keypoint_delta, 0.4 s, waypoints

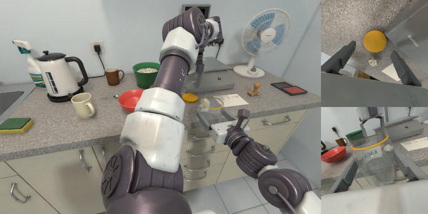R 198 355 451, -23 7 97, 97 0 23, 93. L 158 356 669, 0 100 0, 79 0 61, 98. Camera 433, 0 59 81, 100 0 0

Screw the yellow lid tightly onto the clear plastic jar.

R500500500506500502494501499 L500530500515499477486500524
